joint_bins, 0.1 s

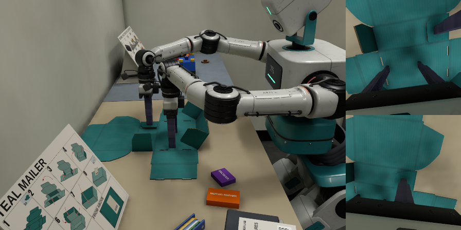R joints 103 8 -109 49 -65 82 -141, 599 -71 821, 1 8 -100, -1 -100 -8, 0. L joints 94 17 -88 81 93 -94 64, 498 48 815, 1 0 -100, -1 -100 0, 100. Torso joints 206. Base. Camera 424 1029 1358, 7 -91 -42, -100 -5 -5

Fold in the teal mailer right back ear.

134 125 127 128 127 135 131 2 128 128 128 128 128 128 128 199 128 128 128 128
